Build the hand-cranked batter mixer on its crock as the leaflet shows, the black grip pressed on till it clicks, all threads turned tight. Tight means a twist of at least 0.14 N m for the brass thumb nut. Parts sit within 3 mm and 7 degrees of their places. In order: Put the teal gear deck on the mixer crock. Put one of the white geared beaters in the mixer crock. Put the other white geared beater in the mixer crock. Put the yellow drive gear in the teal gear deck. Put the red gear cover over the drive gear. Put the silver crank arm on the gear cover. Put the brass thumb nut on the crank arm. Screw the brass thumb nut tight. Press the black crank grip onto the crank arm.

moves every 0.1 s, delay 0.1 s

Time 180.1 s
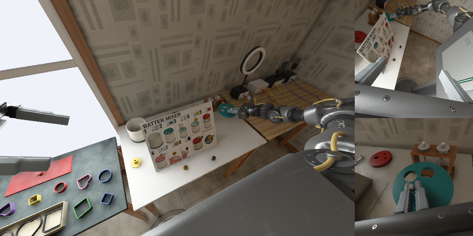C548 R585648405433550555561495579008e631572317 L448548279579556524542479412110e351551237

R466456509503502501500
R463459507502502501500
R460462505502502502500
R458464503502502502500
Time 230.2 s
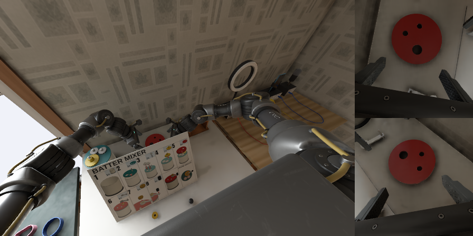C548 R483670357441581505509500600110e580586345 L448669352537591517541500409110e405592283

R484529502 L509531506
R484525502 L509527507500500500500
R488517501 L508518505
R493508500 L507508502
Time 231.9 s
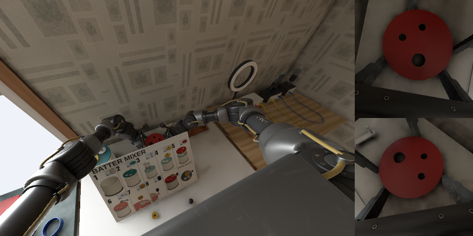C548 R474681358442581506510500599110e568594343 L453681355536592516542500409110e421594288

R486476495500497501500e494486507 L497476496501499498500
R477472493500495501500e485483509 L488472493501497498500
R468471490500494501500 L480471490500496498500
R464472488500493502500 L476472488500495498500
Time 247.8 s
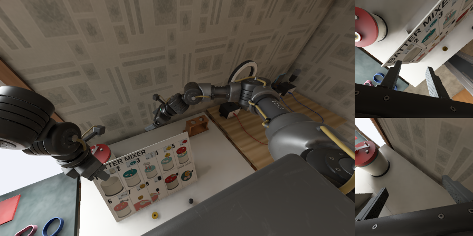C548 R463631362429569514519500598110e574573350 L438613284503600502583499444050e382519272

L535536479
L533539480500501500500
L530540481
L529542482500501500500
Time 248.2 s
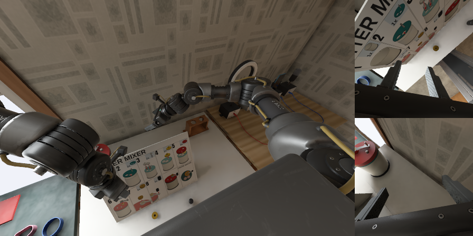C548 R463630362429569514519500598110e574573350 L453628275502600501582499443050e399532288

L528544484500501500500e545547520
L527544485500501501500
L526544486
L524544487
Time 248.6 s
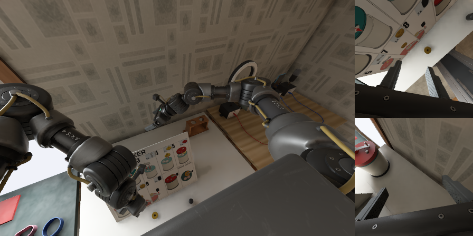C548 R463631362429569514519500598110e574573350 L465647268501600500582499442050e418552297

L521540488500501500500
L517533490500501501500
L512523494
L506510497
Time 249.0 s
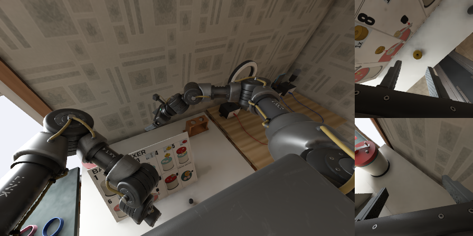C548 R463631362429569514519500598110e574573350 L474663263500600500581500442050e429570297

hold
hold
hold
hold
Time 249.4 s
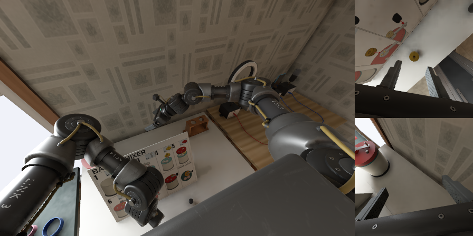C548 R463631362429569514519500598110e574573350 L475666263500600500581500442050e431573297

L500516500
L500532500
L500536500e490536488
L500530500e488535486
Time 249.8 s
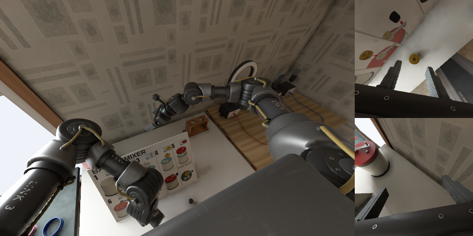C548 R463631362429569514519500598110e574573350 L475672263500600500581500442050e430579295

L500524500
L500517499
L500509500
L500503500
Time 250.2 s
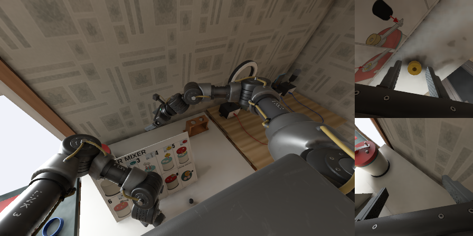C548 R463631362429569514519500598110e574573350 L475683263500600500581500442050e427590291

hold
hold
L500500499500500500460
L500500500500500500460
L500500500500500500460
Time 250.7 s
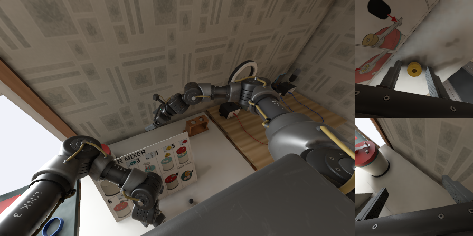C548 R463631362429569514519500598110e574573350 L475684263500600500581500442050e426591290

L500500500500500500460
hold
hold
L500493500
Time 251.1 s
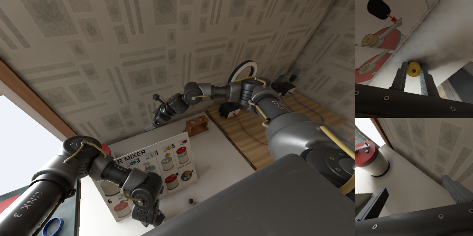C548 R463631362429569514519500598110e574573350 L475684263500600500581500441025e426591290

L499480500
L496467503500498500500
L490457506500496500500
L484452509499495500500e486454512
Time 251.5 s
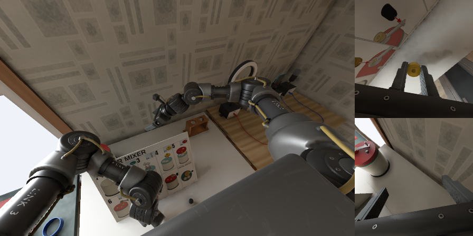C548 R463631362429569514519500598110e574573350 L475676263500600500582500442025e426585293

L480451511499494500500e485440512
L478451512500493500500e481436509
L478451513500492499500e475439500
L478452513499492499500
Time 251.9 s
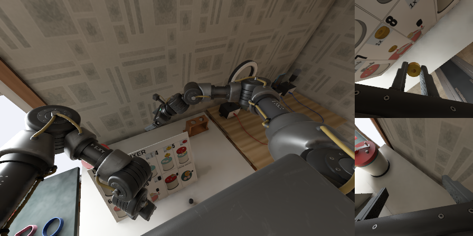C548 R463630362429569514519500598110e574573350 L467656267501600500586500449025e420562297

L477452513499492500500
L475453514500491500500
L474454516500491500500
L473456517500490500500
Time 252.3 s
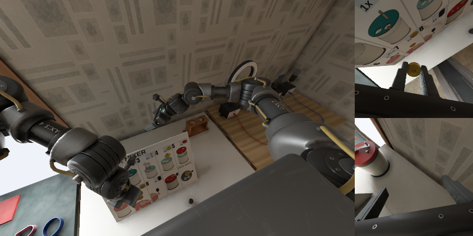C548 R463631362429569514519500598110e574573350 L457636273501600500592499460025e406539293

L471457518500489500500
L469460520500488500500
L467463522499487500500
L464469525499486500500e468476464
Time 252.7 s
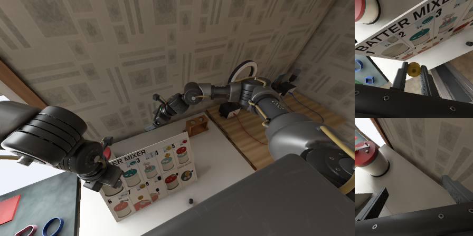C548 R463631362429569514519500598110e574573350 L445618281502600500597499475025e389522280

L461475528500484500500e471483467
L459485530500482500500e475494474
L457497531500482500500e480505482
L458511531500482501500
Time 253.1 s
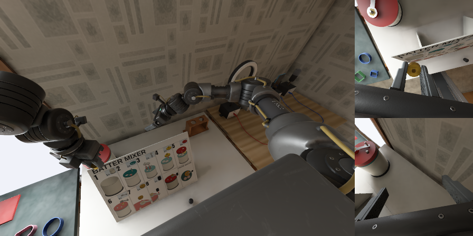C548 R463630362429569514519500598110e574573350 L429607292502600500600498498025e377515266

L461522530500483501500
L465532528500485501500
L470539525501486501500
L474543521501488501500
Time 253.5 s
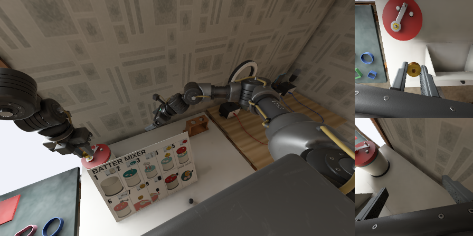C548 R463630362429569514519500598110e574573350 L413615304502600499598498522025e371523264

L477546518501489502500
L481543515500491502500
L486537512500493501500
L492526508501496501500
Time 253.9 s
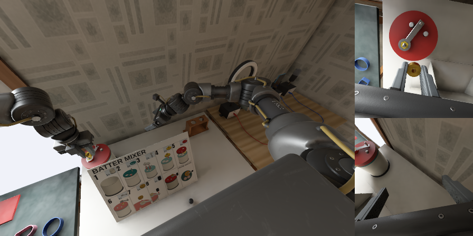C548 R463630362429569514519500598110e574573350 L403632312501600500593500538025e370536267

L497512504501498501500
hold
L501499499
hold
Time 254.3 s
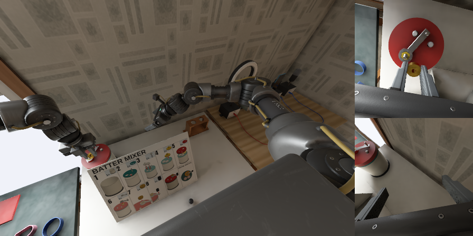C548 R463630362429569514519500598110e574573350 L400639314500600500591500541025e371541269

L498500500
L488501501
L479503501
L483506500
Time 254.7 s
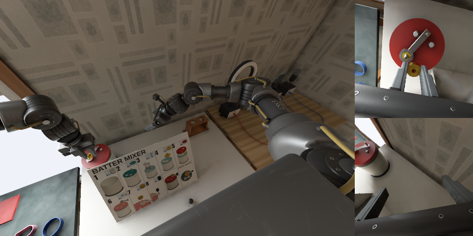C548 R463630362429569514519500598110e574573350 L398639314500600500591500541025e370541268

L493508500
hold
hold
hold
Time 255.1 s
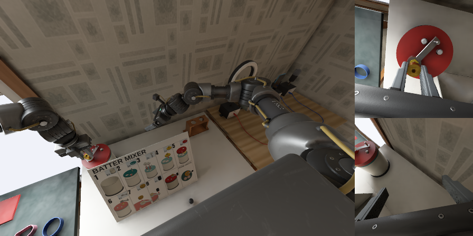C548 R463630362429569514519500598110e574573350 L394642314500600500591500541025e369543267

hold
hold
L499502499
L498503500
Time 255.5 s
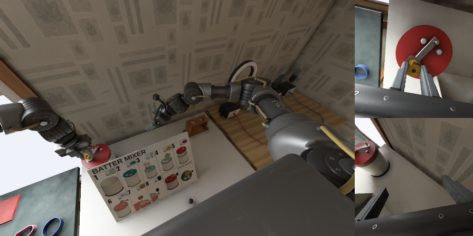C548 R463630362429569514519500598110e574573350 L394642314500600500591500541025e369543267

L499505500
L500506499
L500505499
hold
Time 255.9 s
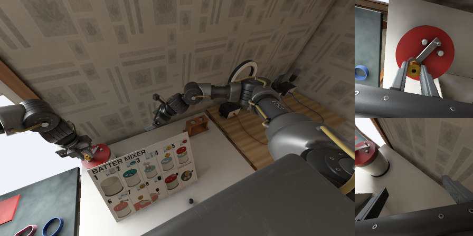C548 R463630362429569514519500598110e574573350 L394644314500600500591500541025e369544267

hold
L499501499500521500500
L499501499500542500500
L499501499500552500500
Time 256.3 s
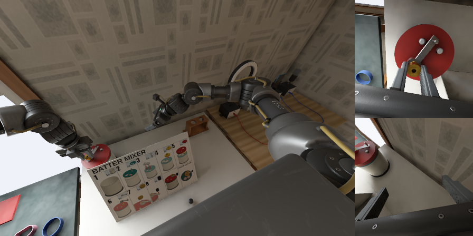C548 R463630362429569514519500598110e574573350 L394644314500600500597500523025e369544267

L499501499500553500500
L499501499500554500500e505490504
L499501499500553500500e503494502
L499501499500553500500
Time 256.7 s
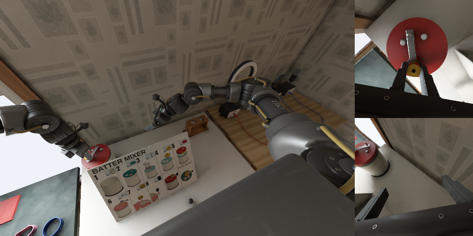C548 R463631362429569514519500598110e574573350 L394644314500600500587500450025e370541268

L499501499500553500500e500502500
L499501499500553500500e498503499
L499501499500553500500
L499501500500553500500
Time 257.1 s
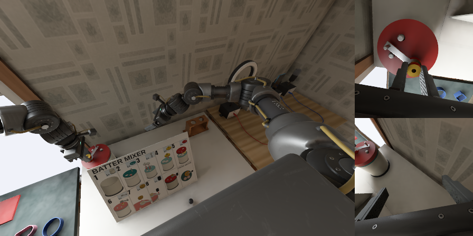C548 R463631362429569514519500598110e574573350 L394644314500600500529500404025e370541268

L499501500500553500500
L499501500500554500500
L499501500500550500500
L499501500500532500500
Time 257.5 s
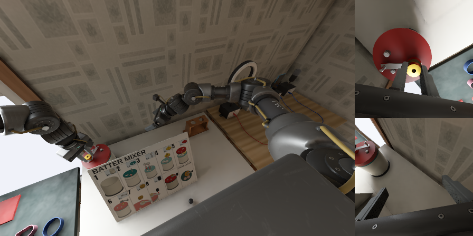C548 R463631362429569514519500598110e574573350 L394644314500600500455500411025e372538270

L499501500500512500500
hold
hold
L499501500500500500512
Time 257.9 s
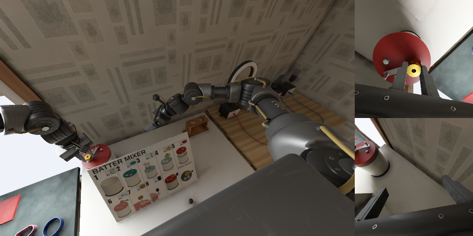C548 R463631362429569514519500598110e574573350 L394644314500600500439500421025e373536270

hold
hold
hold
L501500499500496500500
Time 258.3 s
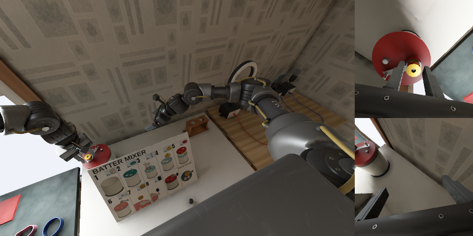C548 R463631362429569514519500598110e574573350 L394645314500600500438500421037e373536270

L501500499500477500500
L500500500500456500500
L499500500500445500500e496508497
L500500500500443500500
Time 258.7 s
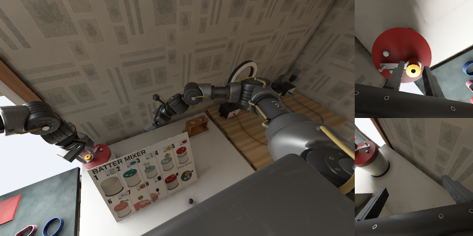C548 R463631362429569514519500598110e574573350 L394645314500600500475500403037e372538269

L500499500500443500500
L500499500500443500500
L500500500500443500500
L500501500500443500500
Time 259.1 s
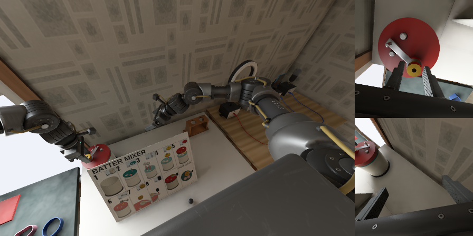C548 R463630362429569514519500598110e574573350 L394644314500600500554500416037e370542268

L500500500500444500500
L500500500500443500500e498509498
L501500500500443500500
L501500499500443500500
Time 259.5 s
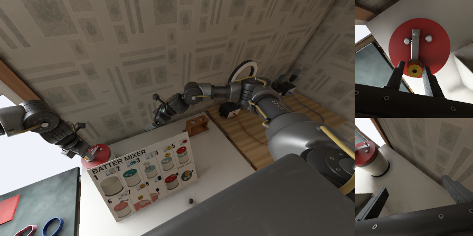C548 R463630362429569514519500598110e574573350 L394644314500600500598500482037e368546266

L500500500500443500500
L499500500500443500500
L500500500500444500500e500501500
L500500500500443500500e501496501
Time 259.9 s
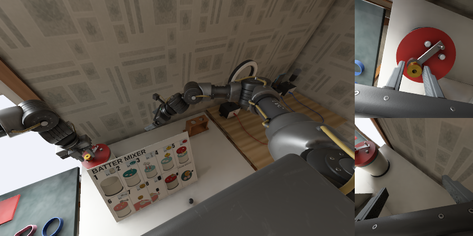C548 R463630362429569514519500598110e574573350 L394644314500600500580499560037e367551265

L501499500499443500500
Re500502500 L501500500499443500500e501500501
L500500500500443500500
L500500500500443500500e499500500
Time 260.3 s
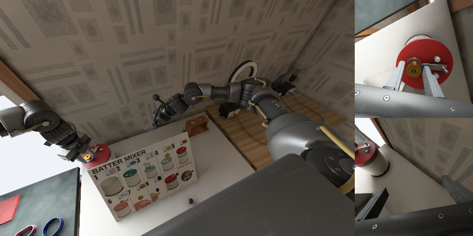C548 R463631362429569514519500598110e574573350 L394644314500600500511500599037e367551266

L500500499500443500500e500498500
L500500499500443500500
L500500500500444500500e500499500
L500500500500443500500e500497501
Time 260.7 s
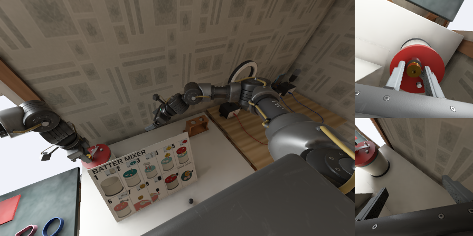C548 R463631362429569514519500598110e574573350 L394645314500600500435500576037e367551265

L500499501500443500500e500498501
L500500500500443500500e500500500
L500500500500444500500
L501500500500443500500e499505500
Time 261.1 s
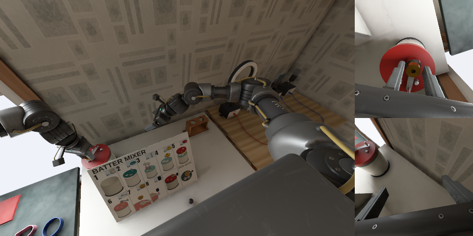C548 R463630362429569514519500598110e574573350 L394644314500600500400500505037e367550265

L500500499500442500500
L500499500500447500500
L500499500500466500500
hold
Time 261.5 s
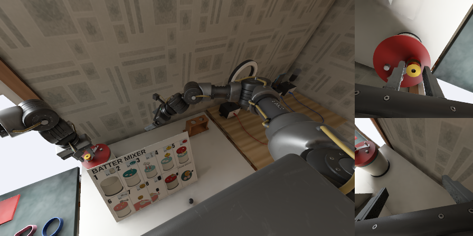C548 R463630362429569514519500598110e574573350 L394644314500600500425500434037e367553265

hold
L500500500500500500500
hold
L500500500500500500463
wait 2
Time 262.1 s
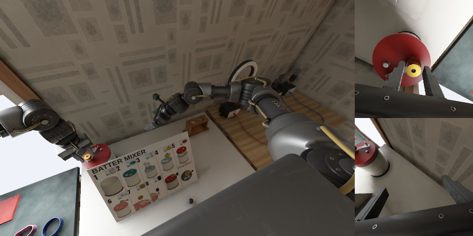C548 R463630362429569514519500598110e574573350 L394644314500600500429500430037e367554265

hold
hold
hold
L500500499500512500500
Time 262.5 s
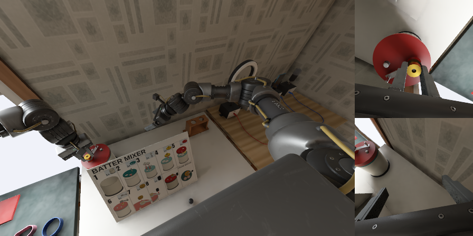C548 R463630362429569514519500598110e574573350 L394644314500600500429500430026e367554265

L500500499500534500500e501492501
L500500499500551500500
L500500499500556500500
L500500499500557500500e502490502
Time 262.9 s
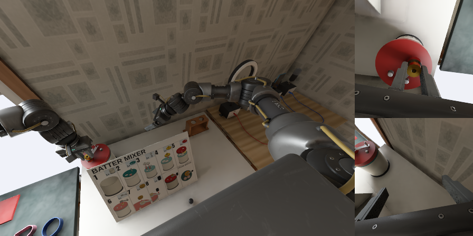C548 R463630362429569514519500598110e574573350 L394644314500600500403500474026e367551265

L499500499500557500500
L499500499499558500500
L499500499499557500500e504489504
L500500500500557500500
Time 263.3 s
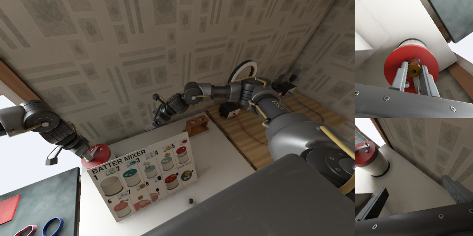C548 R463630362429569514519500598110e574573350 L394644314500600500415500553025e368548266

L500500500500557500500
L500500500500557500500e505487504
L500500500500557500500
L500500500500557500500
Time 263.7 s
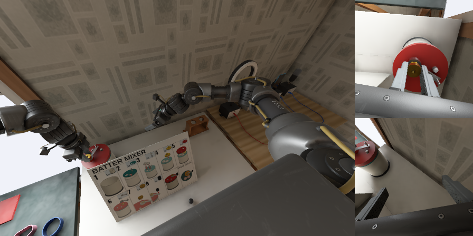C548 R463630362429569514519500598110e574573350 L394644314500600500481500598025e369543268

L500500499500557500500
L500500499500557500500e501498501
L499500499500557500500
L499500499500557500500e499500499
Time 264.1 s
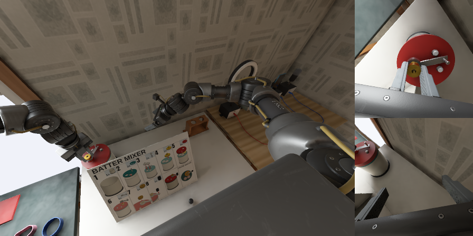C548 R463630362429569514519500598110e574573350 L394644314500600500559500581025e371540268

L500500499500557500500
L500500500500556500500e498504499
L500500499500557500500
L499500499500557500500e499502499
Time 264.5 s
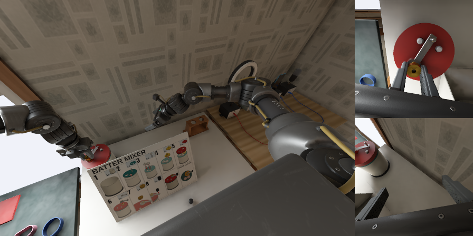C548 R463631362429569514519500598110e574573350 L394645314500600500599500513025e371541269

L499500499500558500500
L499500499500558500500e499500499
L499500499500557500500e500500500
L499500499500556500500e500500500
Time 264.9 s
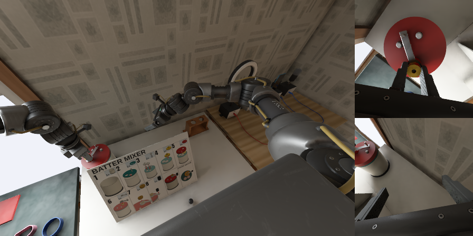C548 R463631362429569514519500598110e574573350 L394645314500600500577500436025e371540268

L499500499500557500500e500501500
L499500500500557500500
L499500500500557500500
L499500500500557500500
